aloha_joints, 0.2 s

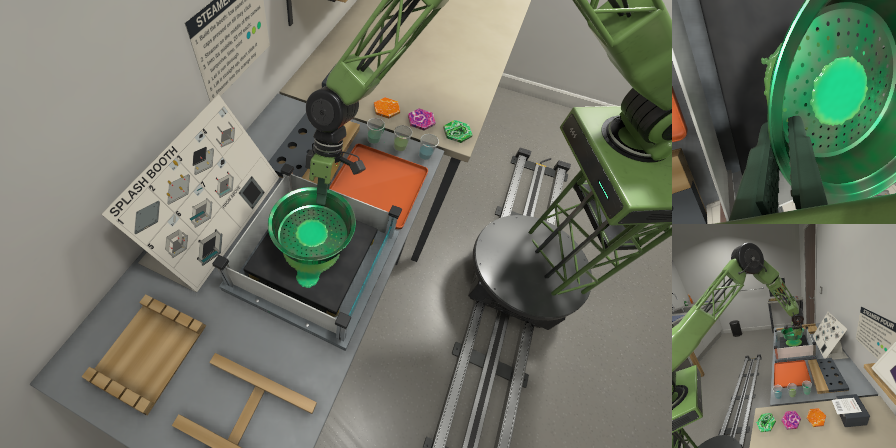R joints -5 46 101 42 31 -13, 908 152 165, 12 36 -93, 30 88 38, 11. Torso joints 728. Base. Camera 916 703 938, -4 -53 -84, -100 5 2
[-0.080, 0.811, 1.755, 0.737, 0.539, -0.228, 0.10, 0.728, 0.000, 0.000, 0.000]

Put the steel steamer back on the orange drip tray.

[-0.054, 0.773, 1.793, 0.743, 0.551, -0.256, 0.00, 0.728, 0.000, 0.000, 0.000]
